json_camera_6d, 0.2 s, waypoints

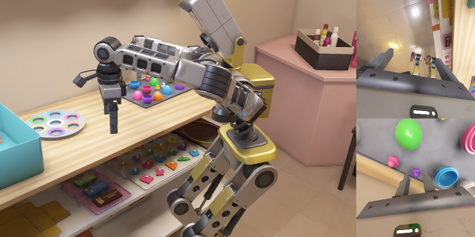R -215 -223 2228, -5 89 46, -1 46 -89, 32. L -195 3 1170, -5 88 46, -29 -46 84, 110. Base. Camera 882, 5 -88 -46
{"right": {"position": [-0.215, -0.223, 2.228], "rotation": [0.999, 0.047, 0.018, -0.005, 0.462, -0.887], "gripper": 0.032}, "left": {"position": [-0.195, 0.003, 1.170], "rotation": [-0.956, 0.094, -0.279, -0.291, -0.457, 0.841], "gripper": 0.110}, "base": [0.000, 0.000, 0.000]}

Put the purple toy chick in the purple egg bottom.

{"right": {"position": [-0.215, -0.223, 2.228], "rotation": [0.999, 0.043, 0.017, -0.006, 0.469, -0.883], "gripper": 0.013}, "left": {"position": [-0.195, 0.003, 1.170], "rotation": [-0.956, 0.094, -0.279, -0.291, -0.457, 0.841], "gripper": 0.110}, "base": [0.000, 0.000, 0.000]}
